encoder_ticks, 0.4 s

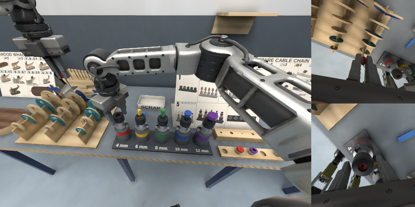R joints 98 2 -95 81 -81 86 -152, 421 69 152, 0 1 -100, 77 -64 -1, 54. L joints 111 33 -96 62 -77 103 -155, 547 243 287, 0 0 -100, -8 -100 0, 10. Torso joints 431. Base. Camera 122 -18 462, 73 -16 -66, -21 -98 0
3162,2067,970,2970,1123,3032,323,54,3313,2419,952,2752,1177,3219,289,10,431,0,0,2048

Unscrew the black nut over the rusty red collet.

3188,2061,938,2968,1151,3008,915,54,3312,2420,952,2754,1177,3218,289,0,432,0,0,2048
